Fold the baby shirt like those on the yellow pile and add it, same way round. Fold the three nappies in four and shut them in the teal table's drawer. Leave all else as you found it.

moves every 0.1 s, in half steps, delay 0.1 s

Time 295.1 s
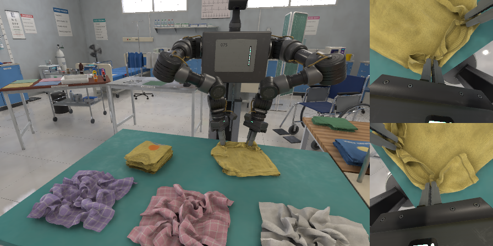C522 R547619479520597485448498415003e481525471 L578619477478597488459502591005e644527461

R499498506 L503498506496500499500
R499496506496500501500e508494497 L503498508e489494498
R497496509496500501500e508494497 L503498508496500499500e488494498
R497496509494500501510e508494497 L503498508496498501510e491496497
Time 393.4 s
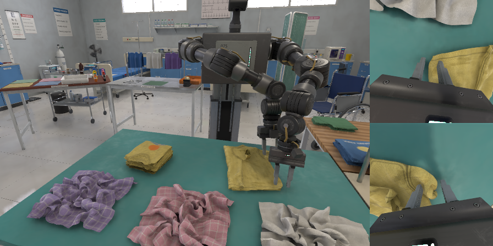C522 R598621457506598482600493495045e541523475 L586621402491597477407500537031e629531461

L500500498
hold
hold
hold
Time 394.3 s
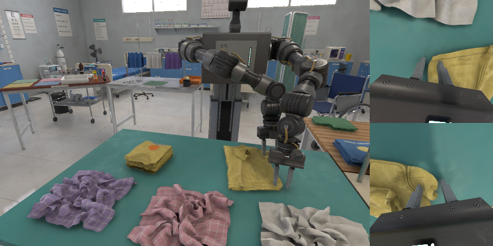C522 R598622457506598482600493495045e540524475 L586622402491597477407500537031e628531461

L500506498
L500506498
L500506500
L500508500
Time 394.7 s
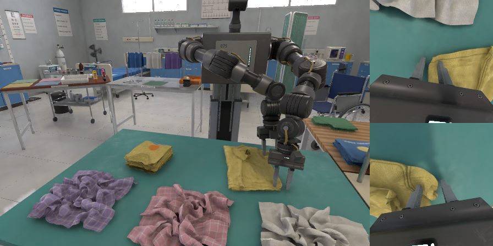C522 R598622457506598482600493495045e540524475 L586623401491597477407500537031e627532461

hold
L500506500
hold
L500506500500500500495
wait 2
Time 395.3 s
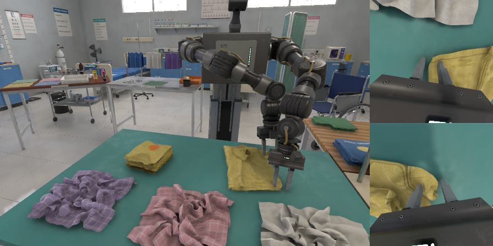C522 R598622457506598482600493495045e540524475 L585623401490597477407499537027e627532461

hold
L502508500500500498496
hold
L502506500502500498496
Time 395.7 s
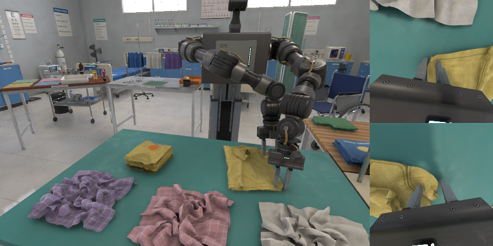C522 R598622457506598482600493495045e540524475 L585623401490597477407500537022e627532461

hold
L502506500500500500494
hold
hold
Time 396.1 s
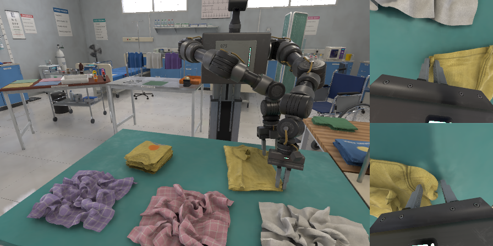C522 R598622457506598482600493495045e540524475 L585623401490597477407499537012e626532461

L502508502
L502508500500500498497
hold
hold
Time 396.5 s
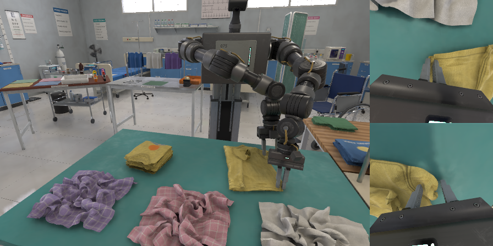C522 R598622457506598482600493495045e540524475 L585623401490597477407500537008e627532461

hold
L504508501502500500497
hold
L502506502502500498504
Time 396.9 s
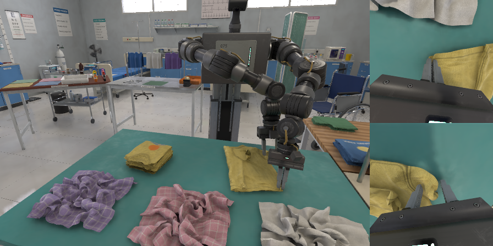C522 R598622457506598482600493495045e540524475 L585623401490597477407499537003e627532461

L502508502500500498500
L502508500500500498495
hold
hold
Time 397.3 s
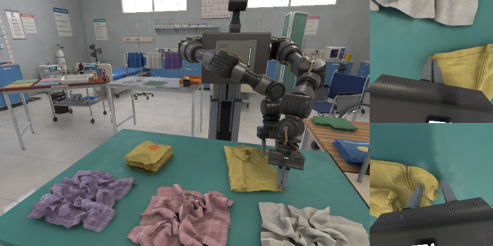C522 R598622457506598482600493495045e540524475 L585623401491597477407500537003e627532461

L502506502
L502508502
hold
hold
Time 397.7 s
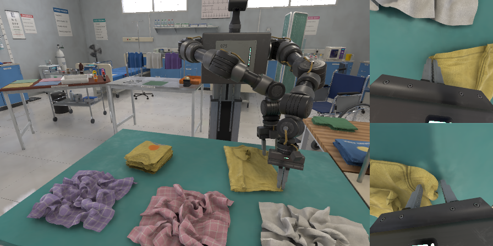C522 R598622457506598482600493495045e540524475 L585623401491597477407500537003e627532461

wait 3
R500502498500500502495
R498504498500500502486e496510501
Re496516501
R498504500500500500490
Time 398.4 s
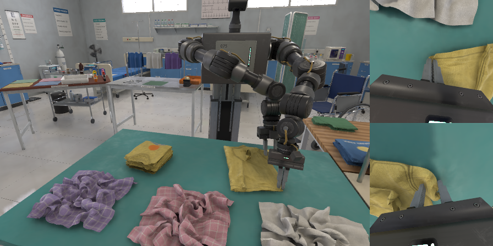C522 R598622457506598482600493495031e541524475 L585623401491597477407500537003e627532461

Re490516500
R500504500
hold
R500502498
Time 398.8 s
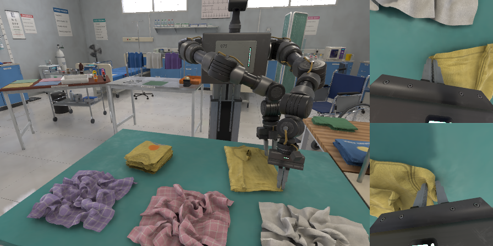C522 R597622457506598482600493495021e539527475 L585623401491597477407500537003e627533461

hold
R500502500500500500494
hold
R500502498
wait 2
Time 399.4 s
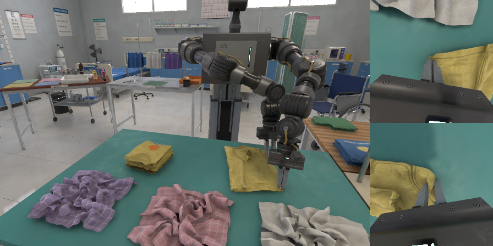C522 R597622457506598482600493495016e539527475 L585623401491597477407500537003e627532461

R500502500
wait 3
R500502498500500500492
R500502498500500500492
R500502498500500500494
hold
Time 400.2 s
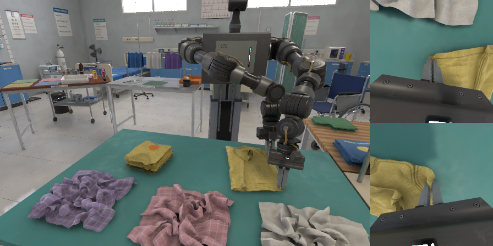C522 R597623457506598482600493495007e539527475 L585623401491597477407500537003e627532461

R500502500
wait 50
Le501522506
Le504534510
L502508500e504542513
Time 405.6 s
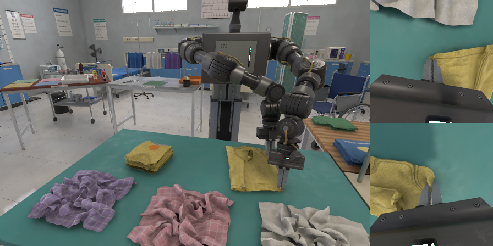C522 R597623457506598482600493495006e539527475 L585623401491597477407500537003e627533461

Le502538512
Le500538512
Le500536512
Le502536514
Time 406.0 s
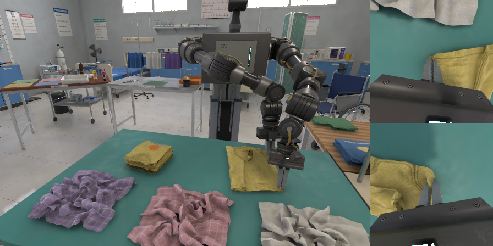C522 R597623457506598482600493495006e539527475 L585623401491597477407500537003e627540463

Le502536514
Le503538516
Le503538516
Le501540518
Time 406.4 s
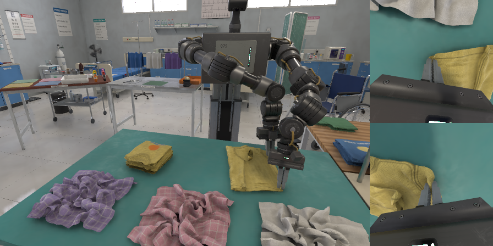C522 R597623457506598482600493495006e539527475 L585623401491597477407500537003e627546465

Le499542518
Le497542521
Le498544523
Le494544525
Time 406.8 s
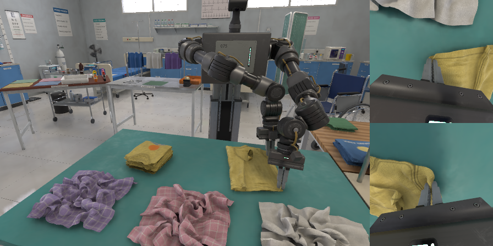C522 R597623457506598482600493495006e539527475 L585623401491597477407500537003e627553468

Le492546526
Le488546528
Le487548531
Le483546533
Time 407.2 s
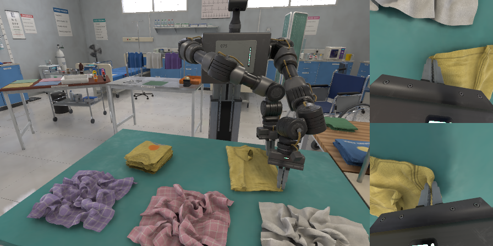C522 R597623457506598482600493495006e539527475 L585623401491597477407500537003e626560473

Le481546533
Le481542533
Le479540534
R500500498502500498500 L502506502e482532529
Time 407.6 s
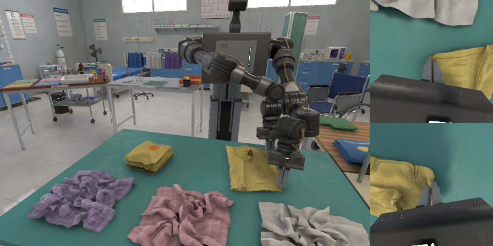C522 R597623457506598482600493495006e539527475 L585623401491597478407500537003e622568478

R498494498501500496500 L500502502499498496500e487520518
R496488499501500492500 L500496500499498494500
R492480499500500488500 L498490500498498490500
R490474500502498486490 L496484501498500488500
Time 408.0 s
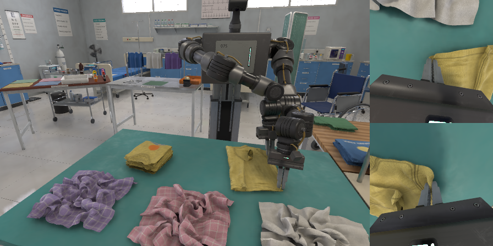C522 R597622457508598482599491495006e537527474 L585623401493597477407501536003e619572482

R488472500501498484500 L494482501498498486500
R486474500501498484500 L492482501498498486500
R484478503501498482500 L490486502497498484500
R480480501501498482500 L488488502499498482500
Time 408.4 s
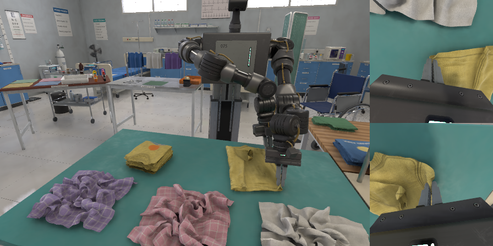C522 R595617457518597483598481496005e526525471 L585620401501597476407509535003e618571481

R476482502501498482500 L488490500498496478500
R474484502501498482500 L486490500498496476500
R472488503501498482500 L484492501498494474500
R472492503501498480500 L484496503498494474500
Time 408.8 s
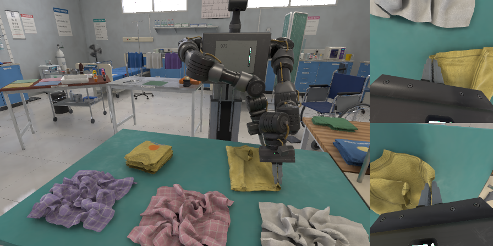C522 R591613457529594484595470497005e513525468 L582618401514596475408522533003e615567479

R470498503501498480500 L482498501498494474500
R468502501500498478500 L480500501497496472500
R466506502500498476500 L480502501497496472500
R466508504500498476500 L480504503495496472500
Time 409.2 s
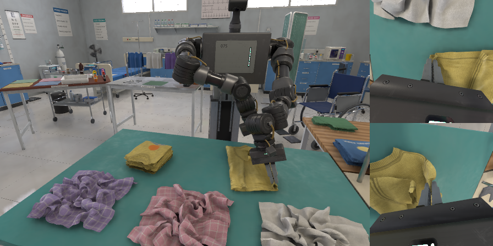C522 R585613457541590484591459498005e499528468 L579617402531592475412537529003e608560476

R472508503501500480500 L484504503496496476500
R480506501500500486500 L490502502497496482500
hold
R498502500499500496500
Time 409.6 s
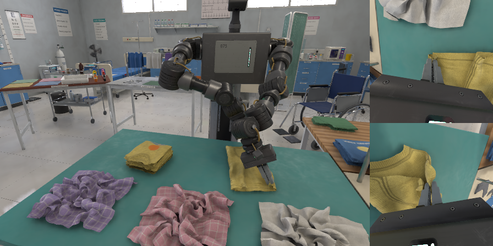C522 R580614458552584485585447498005e485534471 L576618402545585474418551526003e596550475

hold
L500500500
hold
hold
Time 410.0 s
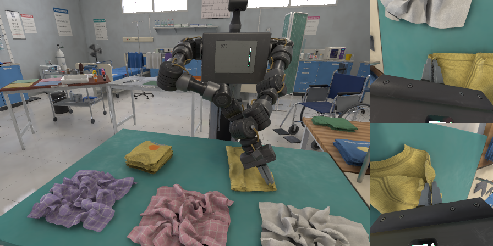C522 R579614458553583485584446498005e483535472 L576618402546585474419552526003e594549475

hold
R496504501501498496500 L498502500498500498500
R492508501501498492500 L494504501496500499500
R486512502500498488500 L486508502494500499500
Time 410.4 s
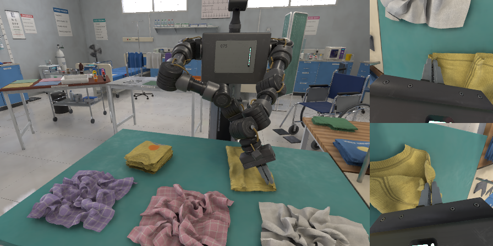C522 R579614458554583485584445498005e483535472 L576618402546585474419552526003e594549476

R482514503500498486500 L482508503494500499500
R480516503501498484500 L482510503494500499500
R482516501501500484500 L484510503492500499500
R484512501500500486500 L486508502494500499500
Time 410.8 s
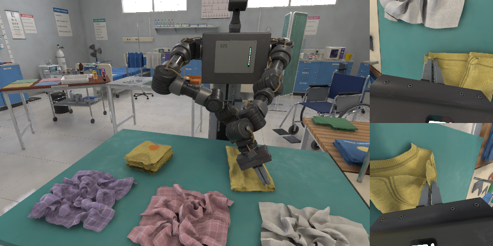C522 R576617458560578486579439499005e476540475 L573620402547583471419554524003e591548477

R488508500498500490500 L490506502494500499500e487506510
R494504501 Le493504505
hold
hold
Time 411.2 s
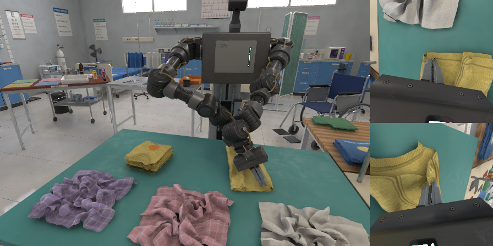C522 R574619458566574486575433499005e471543478 L571621402547582468419555522003e588549479

L500500500
hold
hold
hold
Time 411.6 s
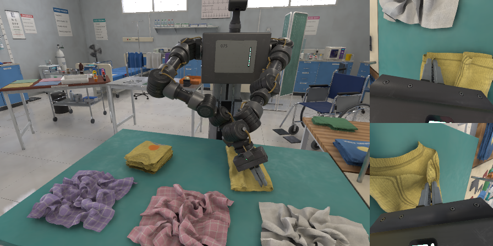C522 R574619458566574486575434499005e471544478 L571621402547582467419555522003e588549479

hold
L498500500498502502500
R498500500 L494500501496502503500
L494502503495502505500
